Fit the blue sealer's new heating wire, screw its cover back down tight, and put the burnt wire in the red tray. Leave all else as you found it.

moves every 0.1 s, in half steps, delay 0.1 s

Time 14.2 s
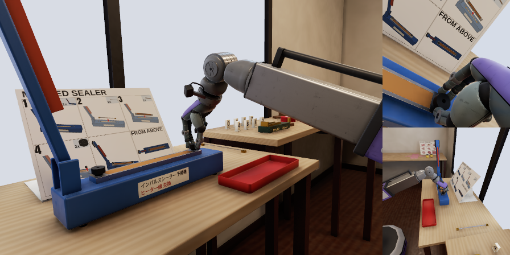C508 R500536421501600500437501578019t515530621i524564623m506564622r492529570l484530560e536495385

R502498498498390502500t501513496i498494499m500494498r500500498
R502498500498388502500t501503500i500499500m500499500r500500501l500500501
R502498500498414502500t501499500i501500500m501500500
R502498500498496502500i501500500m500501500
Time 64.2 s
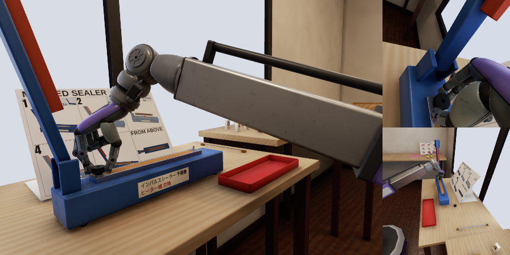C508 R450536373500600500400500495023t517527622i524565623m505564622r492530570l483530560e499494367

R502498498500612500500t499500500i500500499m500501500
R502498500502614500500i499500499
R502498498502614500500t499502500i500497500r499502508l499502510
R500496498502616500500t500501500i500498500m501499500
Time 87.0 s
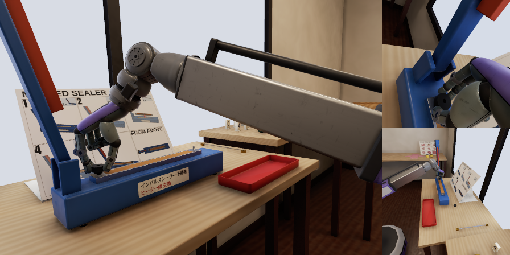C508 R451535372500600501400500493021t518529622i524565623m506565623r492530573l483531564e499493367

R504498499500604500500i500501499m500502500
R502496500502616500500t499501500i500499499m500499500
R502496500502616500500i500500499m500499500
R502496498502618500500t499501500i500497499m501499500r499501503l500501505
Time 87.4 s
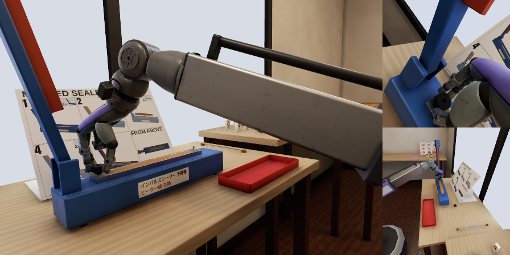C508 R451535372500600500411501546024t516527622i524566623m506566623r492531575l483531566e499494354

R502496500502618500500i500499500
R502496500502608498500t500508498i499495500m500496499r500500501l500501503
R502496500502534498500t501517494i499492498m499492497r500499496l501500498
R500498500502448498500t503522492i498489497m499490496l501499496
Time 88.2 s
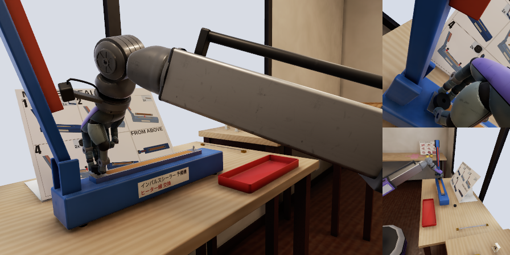C508 R451535372501600500426501567019t515530622i524565623m506563622r491530574l483531565e496493348

R502496500498384502500t501506498i499497499m500498499r500500501l500500501
R502496500498394502500t500499500i499500500m500501500l500500502
R502496498500466502500i500501500
R502498498500554502500t500499500i500501500m500501500l500500502
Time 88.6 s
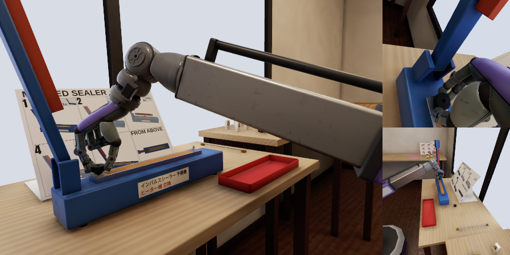C508 R451535373501600500400501493021t515529622i524566623m506564622r492530573l483530563e499493367

R504498499500604500500i500501500m500501500
R502498498500616500500t501498500i500503500m500502500
R502496500502620500500i500502500
R502494500502618500500t500499500
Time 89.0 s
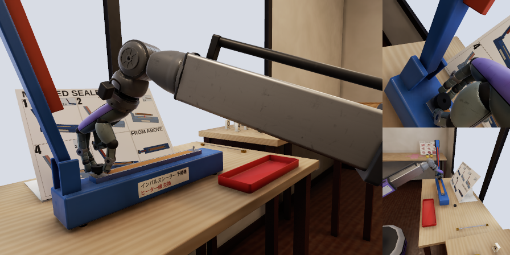C508 R451535372501600499411501546025t515527622i524567623m506566622r491530574l483530565e499494354

R502496500502612500500m500501500r500501501l500501502
R500496500504602501500m500502500r500501502
R502496500504568499500t500499500i500501500r500501503l500501503
hold
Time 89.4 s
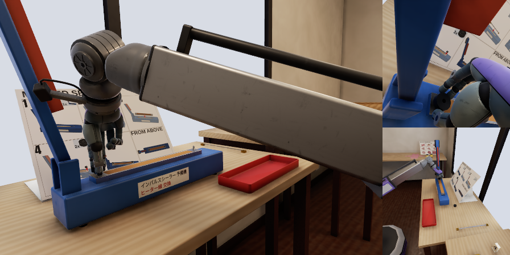C508 R451535372500600499470501595027t515526622i524569623m506568622r492531575l483531566e486493341

Rl500501503
Rr500500501
Rt500501500l499501503
Rt500505500i500497500m500497500
R502496500500498502500
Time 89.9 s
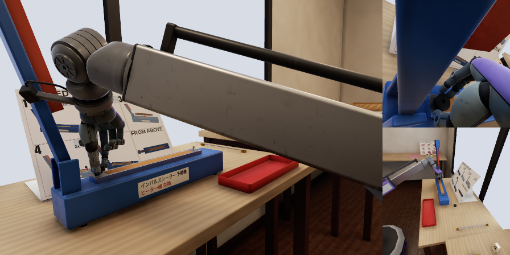C508 R451535372500600500481500598028t515526622i524570623m506569622r491531578l482532570e483493339

R502496500500470502500i500496500
R502498500500436500500t500499500i500496500m500497501
R504498501500418500500t500501500m500499501
R504498501500414500500t500508497m500498499r500500498l501500499
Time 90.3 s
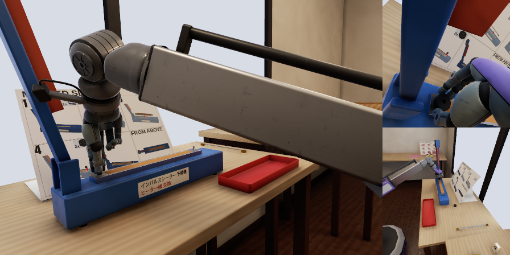C508 R451535372501600500453500589023t515527622i524565623m506566623r491531578l482532570e488493341

R502496500500412502500t501517494i499495498m500495497r500499496l501499496
R502496500500412502500t502523492i498492498m500492496l502499496
R502496502500412502500t502520493m500491497r500499496l502499496
R502496502498412502500i499491498m500491497r500499496l502500496
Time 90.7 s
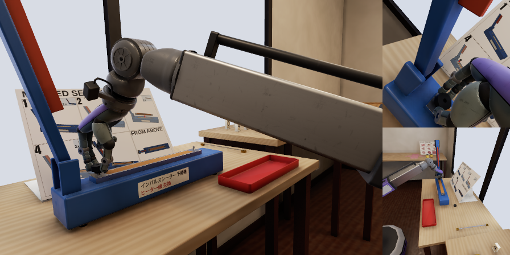C508 R451535372501600501411500545020t515530621i523565623m506565622r492530575l483531567e498493352

R502498502498412502500r500499496l501500496
R502496502500416502500t501519493r500499496l501499496
R502494502500444502500r500499496l501499496
R502492500498476502500
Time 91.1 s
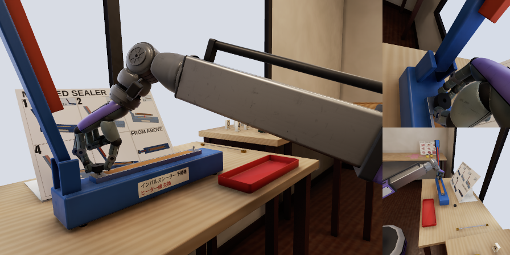C508 R451535372500600501401500487020t516530621i524564623m507565622r492529571l484531562e499493367

Ri498492498r500499496l500500497
hold
Rt502519493m499490496r500499496
hold
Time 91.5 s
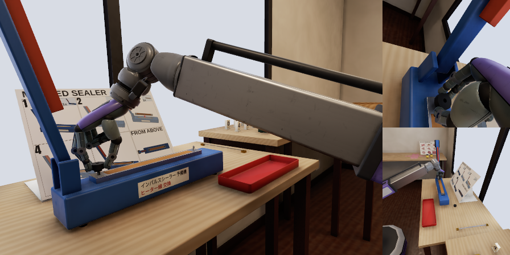C508 R451534372500600500402500483020t515530621i524564623m507565622r492528568l483530558e499493370

R502496500r500500497l500501499
R504484499
R512470492500502500500
R529470473500506500500r500501498
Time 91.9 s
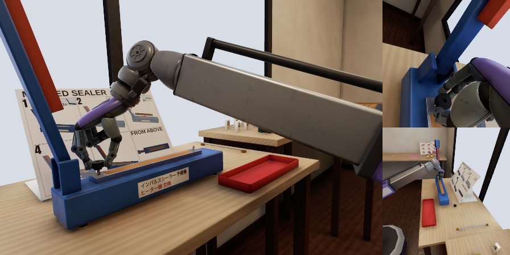C508 R451532372500600500401500483020t515531621i523565623m506565622r492528565l483531557e499492370

R550482448500512500500
R562498426500520500500
R565510410500526500500
R556520402500532500500
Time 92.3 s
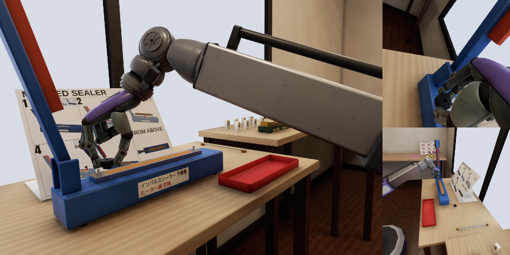C508 R461530360500600500400500494020t515531621i523565623m506565622r492529565l483531556e508490359

R544530400500534498500
R524542399500536498500
R504548399500536500500
R478554409500532500500
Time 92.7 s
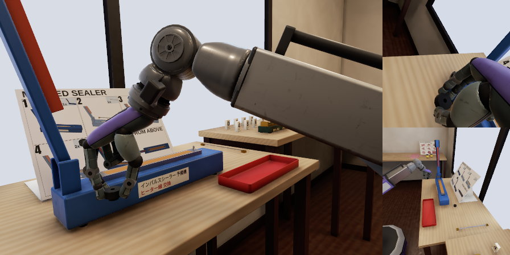C508 R468538339500600500402500519020t515531621i523565623m506565622r492529564l483531556e518496334

R459558422500528500500
R451560442500522500500
R458554462500514500500t501515495i499493498m500492497
R475540481500508500500t500506498i500497499m500497499
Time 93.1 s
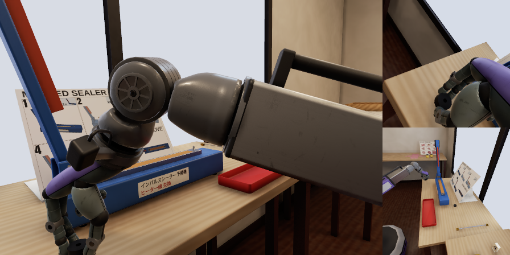C508 R460550325500600500407500537020t515531621i523565623m506565622r492529564l483531556e512507315

R491526494t500499500i500501500m500501500r500499500
R500512500r500500499
Rt500499500i500501500m500501500r500500499
Ri500501500m500501500r500501500
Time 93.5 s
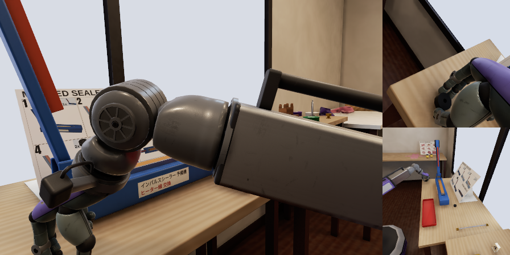C508 R457556323500600500408500539023t515528622i524566623m506567623r492528565l483531556e508512312

Rt500498500i500503500m500503500
Rt500493500i500506500m500506500r500500503l500500502
Rt500491500i500508500m500508500l500499506
Rr499499506l499500509
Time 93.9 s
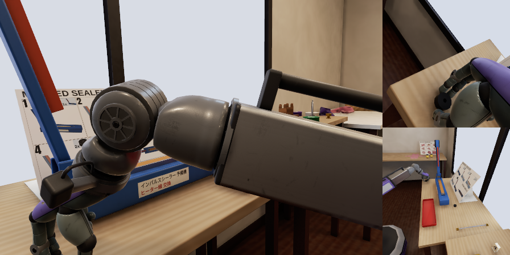C508 R457556323500600500408500539031t515525622i524570623m506571623r492529566l483531557e508512312

Ri500504500r499502508l500500506
R502494500r499502507l500502508
R502478500r500502505
R502464502500500502500t500498500i500502500m500502500r500501503l500501506
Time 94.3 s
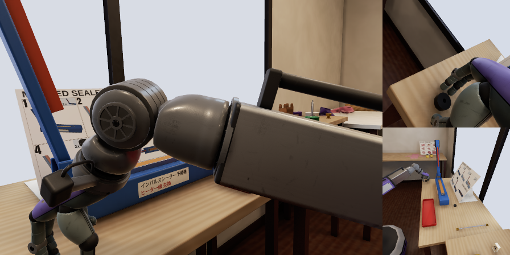C508 R457555323500600500408500539041t515519621i524575623m506576623r491530575l482531566e508512312

R506462513503500509500t500497500i500504500m500503500r500501502l500501502
R513466529505502517500i500503500l500500502
R519468550510506526500
R522470567511508530500
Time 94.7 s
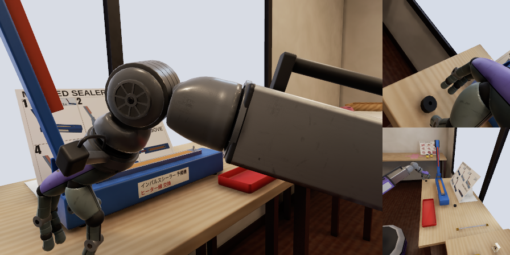C508 R458548327492600503409492540047t515517621i524579623m506579623r492531578l482532570e512508314

R527472578510510534500
R527472586508514534500
R530472595507516530500
R527472598504518523500
